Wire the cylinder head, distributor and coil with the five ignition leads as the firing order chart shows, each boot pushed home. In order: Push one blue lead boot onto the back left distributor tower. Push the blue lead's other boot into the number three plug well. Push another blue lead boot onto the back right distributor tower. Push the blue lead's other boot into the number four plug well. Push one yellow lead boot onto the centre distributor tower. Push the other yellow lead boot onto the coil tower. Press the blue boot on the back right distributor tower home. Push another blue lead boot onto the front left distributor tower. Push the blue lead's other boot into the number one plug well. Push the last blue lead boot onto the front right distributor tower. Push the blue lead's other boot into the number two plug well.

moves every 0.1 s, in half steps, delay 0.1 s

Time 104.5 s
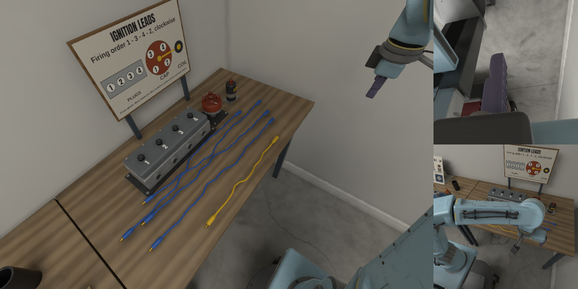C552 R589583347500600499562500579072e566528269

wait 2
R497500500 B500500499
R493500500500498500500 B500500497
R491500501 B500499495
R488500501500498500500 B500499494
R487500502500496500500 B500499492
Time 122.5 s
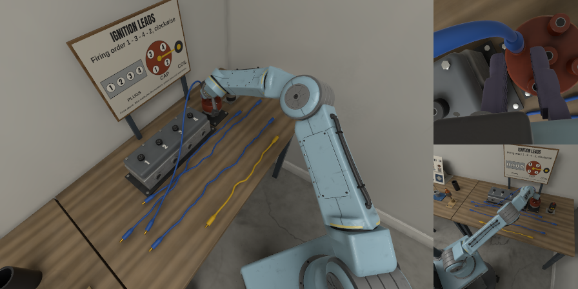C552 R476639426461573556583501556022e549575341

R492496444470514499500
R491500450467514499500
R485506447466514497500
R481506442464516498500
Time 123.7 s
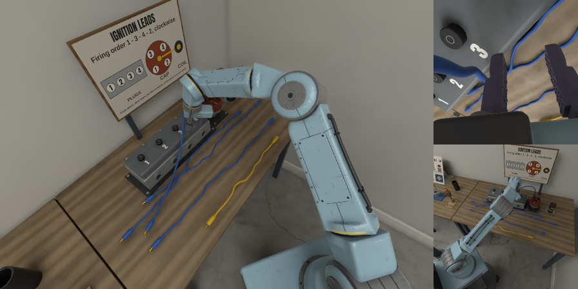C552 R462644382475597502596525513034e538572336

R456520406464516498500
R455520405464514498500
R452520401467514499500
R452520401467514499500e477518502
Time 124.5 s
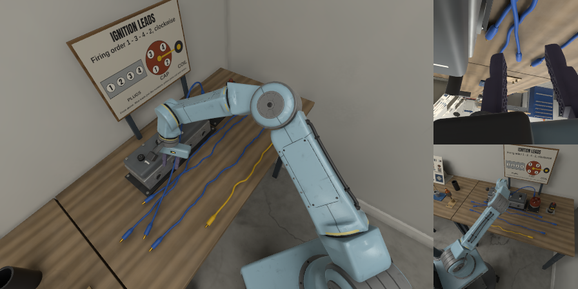C552 R441652339473588460596519478034e527579336

R458520410466516500500
R462520414467516499500
R461522417467514499500
R463524421467514499500
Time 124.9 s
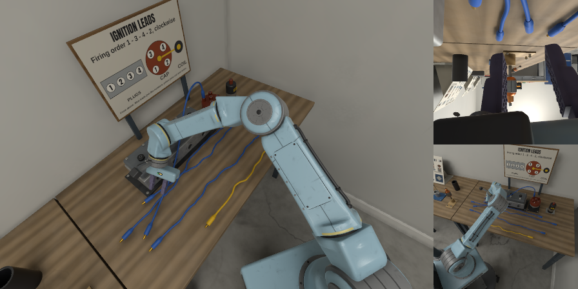C552 R433656322469577445593511464034e523584336

R467526425470514499500e484550512
R470530433476512500500
R478532452486508500500
R488530469493504500500
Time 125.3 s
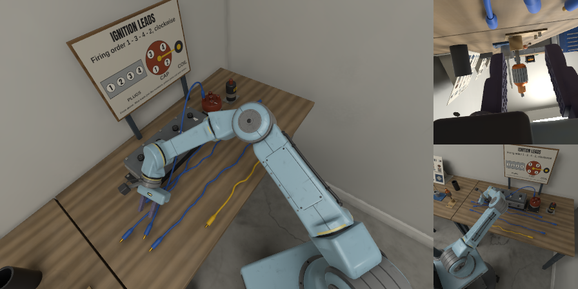C552 R425663303463563432588500453034e517596338

R495518486
hold
hold
hold
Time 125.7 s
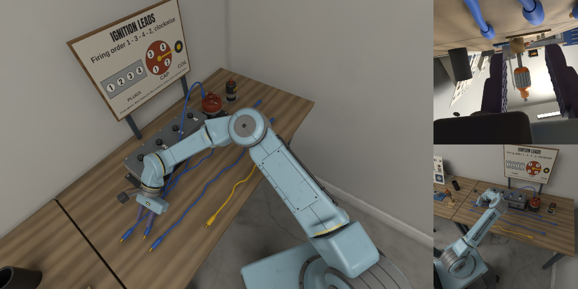C552 R424666301462562431588500452034e516598338

R506506488500494500492
R512514475500490500500
R510524473500486500500
R509532481502486499500
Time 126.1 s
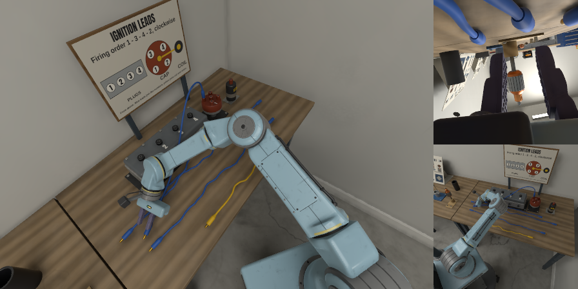C552 R426668297466562429590500457026e515598338

R506534491
R504528495500498500500
R502516499
hold
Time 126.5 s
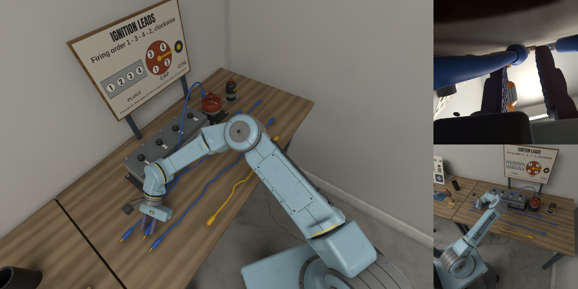C552 R427675295470562428592500461026e513603338

hold
R500500500500500500474
hold
hold
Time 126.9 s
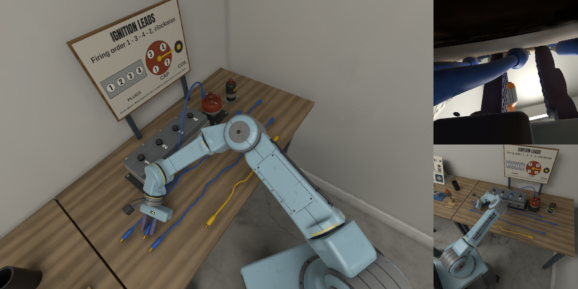C552 R427675295470562428592500461018e513603338

hold
hold
hold
hold
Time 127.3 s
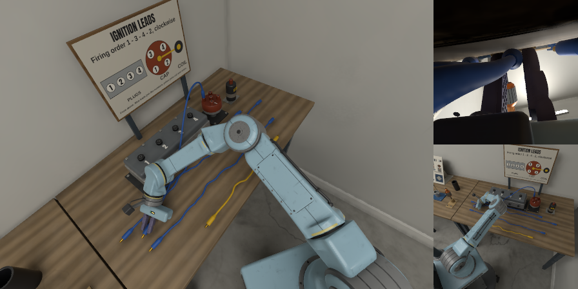C552 R427675295470562428592500461014e513603338

hold
hold
hold
R502476506
R506452513504498502500
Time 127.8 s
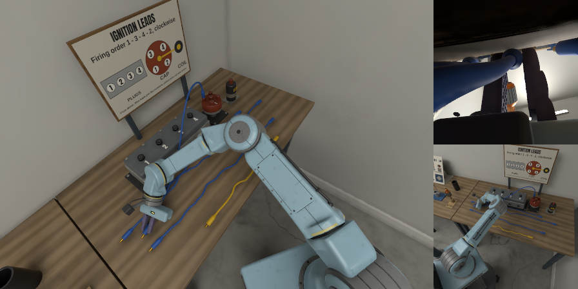C552 R427673296470562428592500461014e513602338

R513440525515492504500e518446495
R518444536524486503500
R520452542528482505500
R518458543532482507500
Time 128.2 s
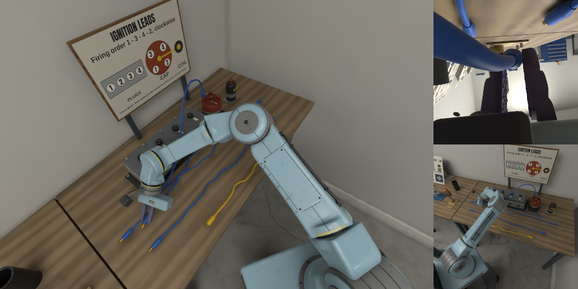C552 R430661303474572436595509471014e517589335

R521466547533482506500
R522466548533480506500
R522466553533482506500
R523468557532482507500
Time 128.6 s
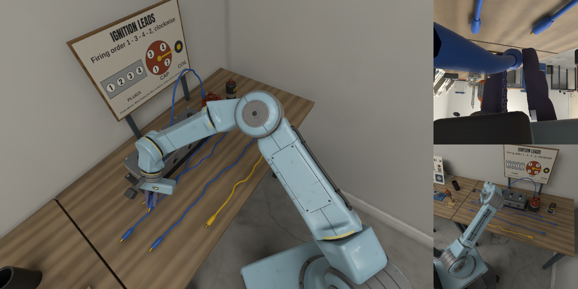C552 R435654314478585452598519488014e521576331

R525470560532482507500
R526472565533482506500
R527472562533482506500e525468490
R525474563532482507500
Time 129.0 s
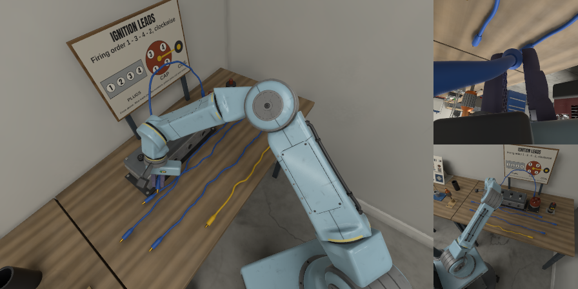C552 R441647327479593471597524508014e526568328

R527476566532482507500
R526478568532482507500
R526480568533482506500
R526482568533482506500
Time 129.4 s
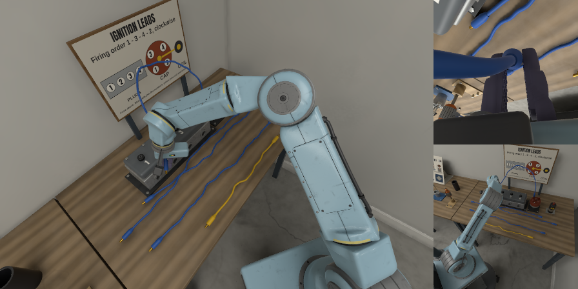C552 R447642342477597491593525527014e532562326

R523482567532482507500
R522484565532482507500
R519486565532482507500
R519488562532482507500
